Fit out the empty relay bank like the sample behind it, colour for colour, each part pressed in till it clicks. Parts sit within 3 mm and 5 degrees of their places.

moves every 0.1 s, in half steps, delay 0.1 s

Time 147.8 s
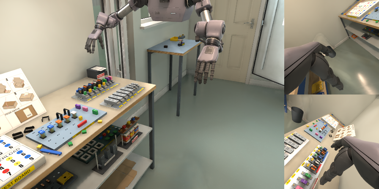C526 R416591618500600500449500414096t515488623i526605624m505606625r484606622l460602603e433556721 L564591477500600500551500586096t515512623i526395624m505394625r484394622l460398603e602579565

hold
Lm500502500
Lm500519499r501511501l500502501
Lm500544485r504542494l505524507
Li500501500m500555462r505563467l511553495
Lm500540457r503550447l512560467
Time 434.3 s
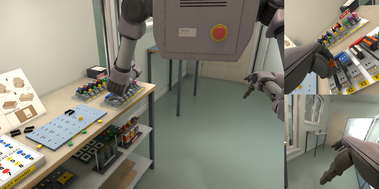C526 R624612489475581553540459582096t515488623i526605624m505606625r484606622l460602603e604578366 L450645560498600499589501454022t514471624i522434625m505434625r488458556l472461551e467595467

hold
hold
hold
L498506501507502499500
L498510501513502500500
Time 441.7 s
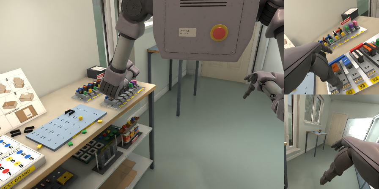C526 R624612489475581553540459582096t515488623i526605624m505606625r484606622l460602603e604578366 L449642560501600509588504452070t515511623i526395625m505456579r489460566l473463559e463594462

L500498497t500494501i500502501m500500498
L497490484498504507500t500491501i499505501
L493480464492512515500t500489501i499508501
L490480435485522528500t500490500i499509500
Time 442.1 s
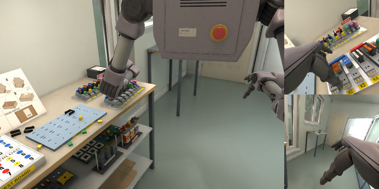C526 R624612489475581553540458582096t515488623i526605624m505606625r484606622l460602603e604578366 L449640558498600508587506451062t515505624i525399626m505457574r489460566l473463559e461594459

L485486411480530538500t500490500i499510500
L485494395476532543500t500490500i499510500
L484500391475534545500t500489500i499510500
L485508392475534545500t500489500i499510500
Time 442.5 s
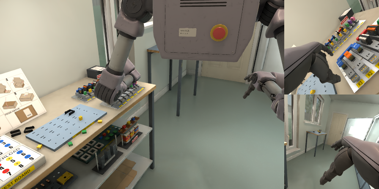C526 R624612489475581553540459582096t515488623i526605624m505606625r484606622l460602603e604578366 L445637539471596497571519432043t515492624i524412626m505457574r489460566l473463559e460592441

L484516394476534546500t500489500i499511500
L484524391476534546500t500491500i499511500
L484532394476534543500t500493500i499511500
L482546395476532543500t500499499i500505499
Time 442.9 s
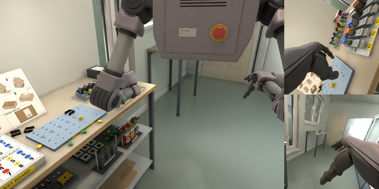C526 R624612489475581553540459582096t515488623i526605624m505606625r484606622l460602603e604578366 L440640517440580492544524414023t515479625i523426626m505457574r489460566l473463559e461587420

L482558400478530539500t501480495i498522494m500500498r500500498l500500498
L489556431485522526500t499500500i500502500m500500501r500501500l500499500
L495544465492512512500t499502501m500500501r500500501l500500501
L498528491t500507502m500500501r500500501l500500501
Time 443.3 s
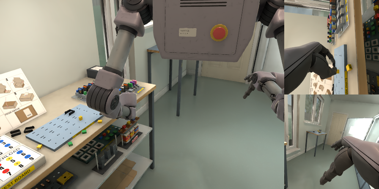C526 R624612489475581553540459582096t515488623i526605624m505606625r484606622l460602603e604578366 L437650499422562496521520404009t515471623i522438624m505457574r489460565l473462559e463583410

L499512498500500500500t500502501
L500504500
hold
hold
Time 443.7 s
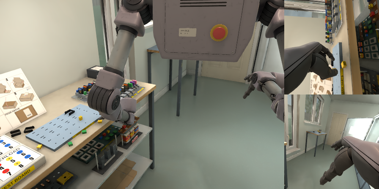C526 R624612489475581553540459582096t515488623i526605624m505606625r484606622l460602603e604578366 L437653499421561496521520404016t515476625i522432625m505457575r489460566l473462560e464583411

hold
L499518498500502500500
L499536498
L500540500500502500500
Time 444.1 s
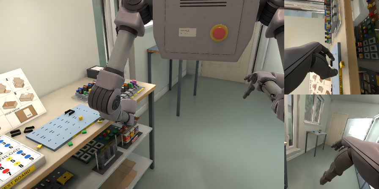C526 R624612489475581553540459582096t515488623i526605624m505606625r484606622l460602603e604578366 L436656498421561496520520404016t515475625i522432625m505457575r489460566l473462559e464584412

L500534500500502500500
L500520500
L500510500
hold
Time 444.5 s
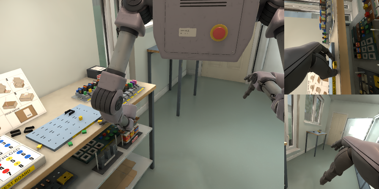C526 R624612489475581553540459582096t515488623i526605624m505606625r484606622l460602603e604578366 L437661499421561497519520404016t513475624i522432625m505457575r489460566l473462559e466586414

Lt502500500
Lt503500500
Lt504500500
Lt503497500i500501500
Lt503495500i500504500
Lt502495500
Lt502494500i499505500
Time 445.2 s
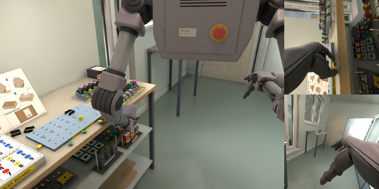C526 R624612489475581553540459582096t515488623i526605624m505606625r484606622l460602603e604578366 L437661498421561497519520404012t513473624i522435625m505457575r489460566l473462559e466586414

Lt502495500i500505500
Lt502495500i500505500
Lt502495500i500505500
Lt502499500i500502500
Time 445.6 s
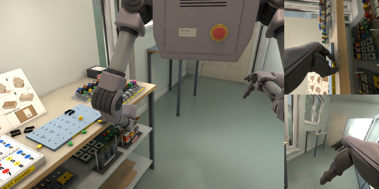C526 R624612489475581553540458582096t515488623i526605624m505606625r484606622l460602603e604578366 L437661499421561497519520404006t514468625i522439626m505457575r489460566l473462559e466586414

L499500498t502494498i500507497m500500499r500500499l500500499
Lt502487496i499513495m500500497r500500497l500500497
Lt502485495i499514494
Lt502491497i500508497m500500497r500500497l500500497
